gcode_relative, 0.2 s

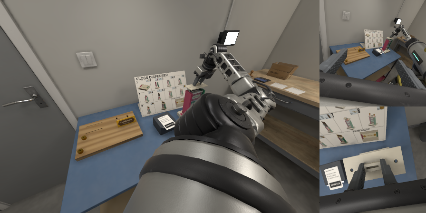R 115 -751 272, 29 -24 -93, -64 -77 0, 33. L 375 247 496, 7 -98 -16, -99 -8 7, 110. Base. Head -66 37. Camera 76 -80 558, 33 -73 -60, -91 -41 0

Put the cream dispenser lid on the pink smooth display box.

T1 G91 G1 X-0.3 Y0.7 Z-4.1 A0.0 B0.0 C0.0 S27.4
